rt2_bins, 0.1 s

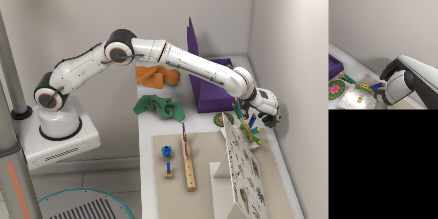R 751 -341 177, 0 25 -97, 97 -23 -6, 42, tips 33 35 177, 29 93 177, 6 102 178, -17 103 172, -39 106 155. Base. Camera -169 -1510 1440, 32 70 -64, 90 -44 -3

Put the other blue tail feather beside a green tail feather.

0 128 128 128 128 128 128 180 128 128 128 128 128 128 128 128 128 128 128 128 128 128 128 128 128 128
